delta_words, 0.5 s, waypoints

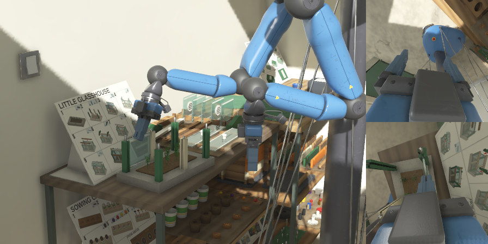R -148 597 1883, -28 87 -41, -82 1 58, 3. L 214 600 1655, 0 100 0, 8 0 100, 94. Base. Camera 734, 0 28 96, 100 -1 0

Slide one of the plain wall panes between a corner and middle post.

R down 3 tipaway 0 open 13 L right 0 B500500500
